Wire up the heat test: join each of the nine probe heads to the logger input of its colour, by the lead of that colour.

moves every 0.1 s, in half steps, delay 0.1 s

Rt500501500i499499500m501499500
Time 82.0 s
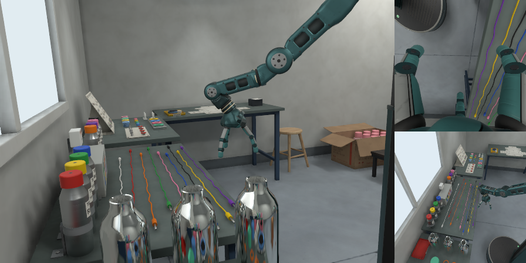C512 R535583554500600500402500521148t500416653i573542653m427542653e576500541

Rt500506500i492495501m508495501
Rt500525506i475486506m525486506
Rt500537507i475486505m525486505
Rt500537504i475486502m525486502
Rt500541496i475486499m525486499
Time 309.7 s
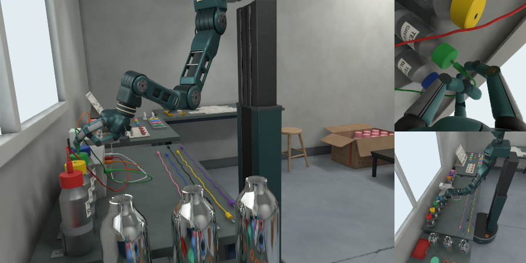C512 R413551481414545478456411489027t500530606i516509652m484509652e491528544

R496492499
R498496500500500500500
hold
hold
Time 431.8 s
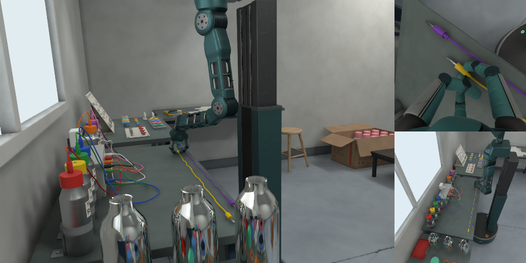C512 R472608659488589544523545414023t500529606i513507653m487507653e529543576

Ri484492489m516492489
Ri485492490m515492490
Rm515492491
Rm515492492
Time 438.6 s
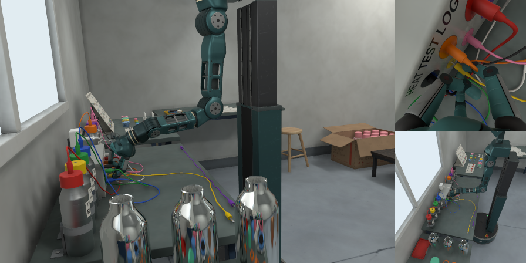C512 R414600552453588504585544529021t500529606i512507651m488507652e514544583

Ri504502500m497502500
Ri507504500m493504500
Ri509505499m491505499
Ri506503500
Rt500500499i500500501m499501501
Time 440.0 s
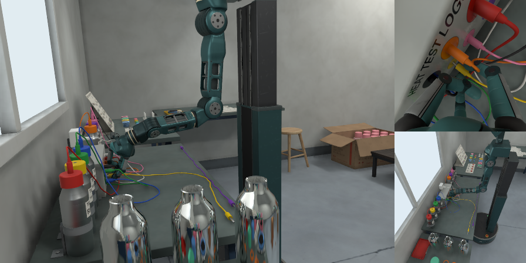C512 R414600552452588504585545529027t500529606i516509653m485509652e515544583

R518506506
hold
R502502502
hold
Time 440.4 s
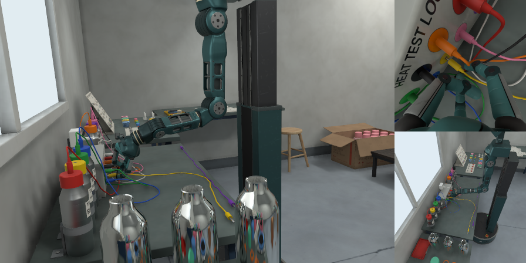C512 R418601553452588503584545529027t500529606i516509653m484509652e518544585

hold
Ri491495500m510494499
Ri488493497m512493498
hold
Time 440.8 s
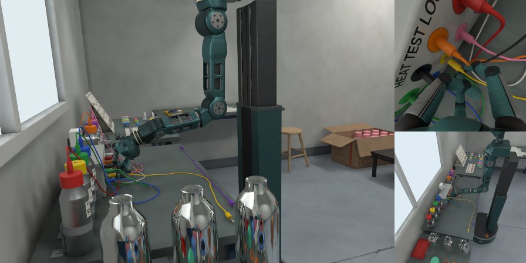C512 R418601553452588503584545529025t500529607i515508653m486508652e518544585

Ri491495496m508495497
Ri486492492m512493493
Ri481489489m516491490
Ri480488486m519489486
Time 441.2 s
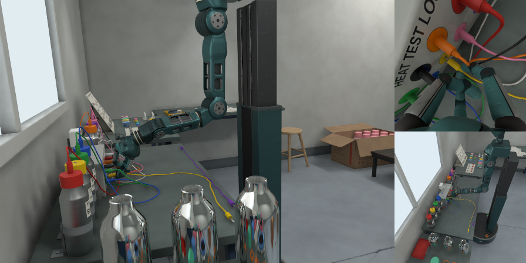C512 R418601553452588504584545529017t500529607i509505653m491505653e518544585

Rt500500498i479488485m520488485
Rt500500499
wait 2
R494498499
R491498498
R485498495
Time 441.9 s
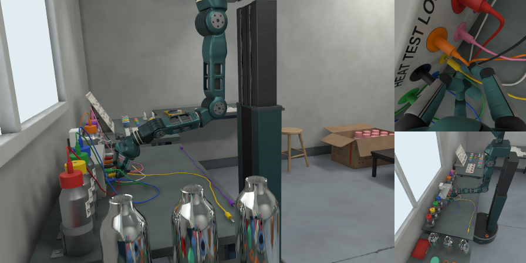C512 R418601554452588504585545529016t500529606i509505652m492505652e518544585

R478498493
R474498491
R469496490
R467496491
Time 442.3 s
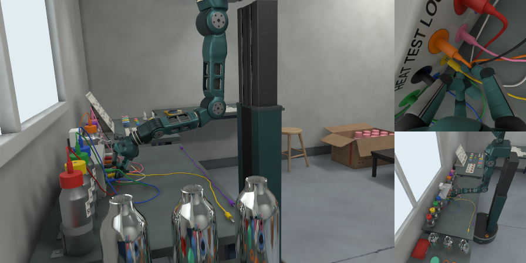C512 R416601553453588504585544529016t500529606i509505652m492505652e515544584

R469496490
hold
R478494493
hold
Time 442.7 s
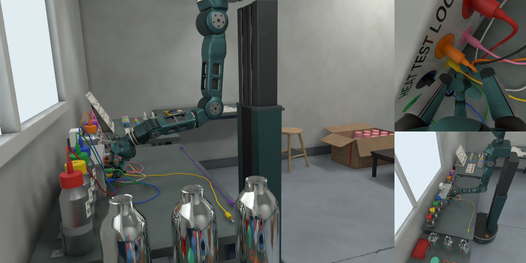C512 R414602553453588504585544529016t500529606i509505652m492505652e514544583

hold
R487496497
R496496499
R500496500
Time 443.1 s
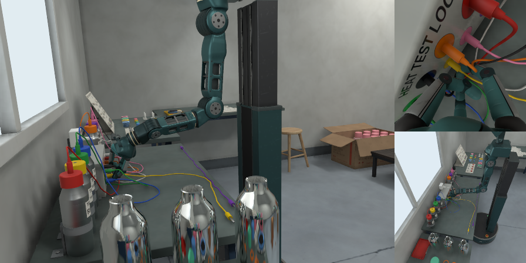C512 R415602553453588504585544529016t500529606i509505652m492505652e515544583

R502496500
hold
R500496500
hold
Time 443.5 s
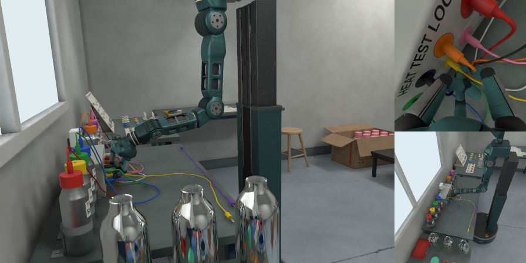C512 R415601553452588503584545529016t500529606i509505652m492505652e515544584

hold
hold
Rt500500501i508504500m492504500
Ri510506499m490506499
Ri510506499m490506499
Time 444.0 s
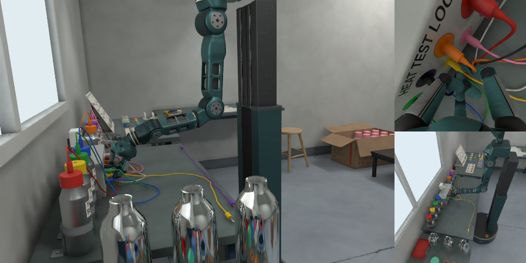C512 R415601553452588503584545529022t500529606i513507652m488507651e515544584

Ri508505500m491505500
Rt500500499i501501501m499501501
Ri498499501m502499502
Ri496498501m504498502
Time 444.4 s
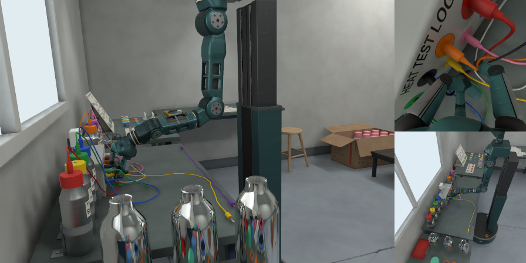C512 R415601553452588503584545529031t500529606i518511652m482510652e515544584

hold
hold
Rt500500501
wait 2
R508480498498502498500
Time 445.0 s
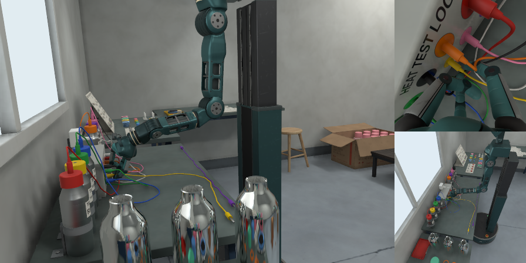C512 R415601553452588503584545529027t500529606i516509653m485509653e516544584

R518458498489506498500
R531442493474514495500
R543434489457522491500
R550432483444526486500
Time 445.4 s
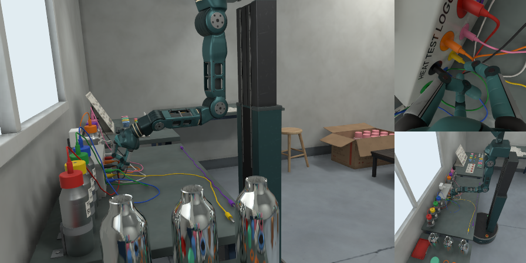C512 R421590551455589492588546513027t500529606i516509653m484509653e522544587

R550434477435530482500
R547442471432530478500
R544446468431530476500
R541452464433528474500
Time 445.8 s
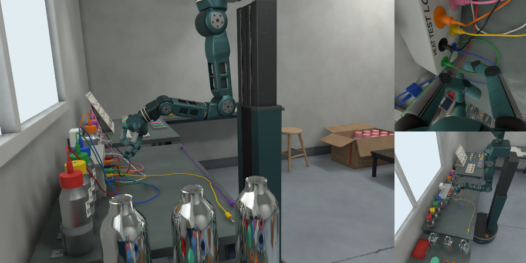C512 R431577544461582457592529473027t500529607i516509653m485509653e530543590

R540456460434528469500
R540464458437528465500
R539472455438526460500
R536482451441526456500
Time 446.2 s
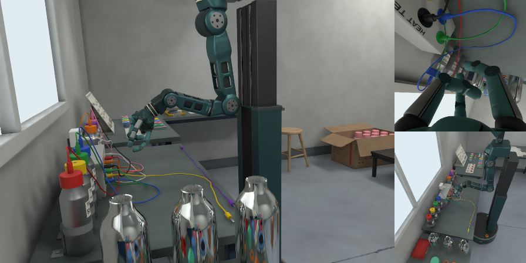C512 R440568534467563430586489450027t500529607i516509653m485509653e533543592

R536490449445526453500
R536496447448526448500
R536500449449526446500
R534502450453526445500
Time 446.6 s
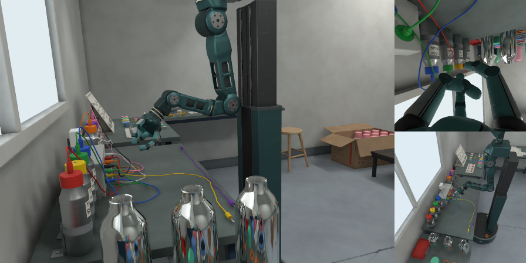C512 R448566522470542414562440449027t500529606i516509653m485509653e533543593

R536504449457526442500
R538504451458528440500
R541502452460530439500
R544502458462530439500
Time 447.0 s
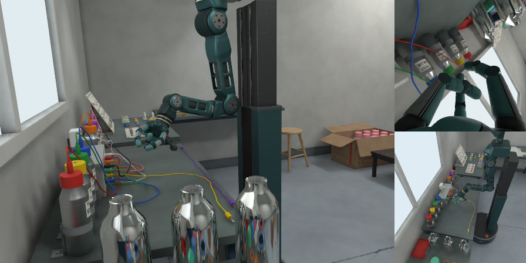C512 R456567511466527410519408466027t500529607i516509653m485509653e532543595

R545500462466532438500
R548500465467532435500
R550502468471532435500
R553504472473530434500
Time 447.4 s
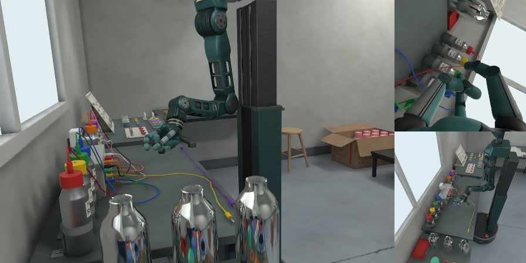C512 R466567503455523413469405491027t500529606i516509653m485509653e532542599

R556502473475530432500
R556502475479530431500
R558502475483530430500
R560502475485528430500
